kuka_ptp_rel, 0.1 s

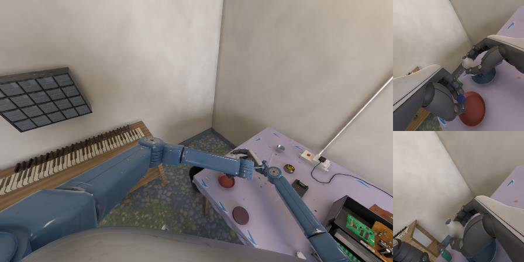R joints 13 29 -23 81 98 -30 4, 773 -160 838, 12 92 -37, 99 -13 0, 38, tips 19 35 176, 34 93 178, 9 95 178, -14 61 80, -31 60 72. L joints 62 7 -97 94 28 -98 116, 637 -120 837, 0 -1 -100, -90 -43 0, 18, tips 22 -46 176, 33 -86 178, 9 -84 178, -14 -61 79, -31 -59 72. Torso joints 487. Camera 142 10 1610, 75 12 -65, 15 -99 0

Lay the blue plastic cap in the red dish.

R: PTP_REL {A1 0.01, A2 0.03, A3 -0.01, A4 0.04, A5 -0.03, A6 0.01, A7 0.07}
R: GRIP(23.1)
L: PTP_REL {A1 -0.93, A2 -0.09, A3 -0.35, A4 -0.71, A5 -1.07, A6 0.94, A7 -0.32}
L: GRIP(3.0)
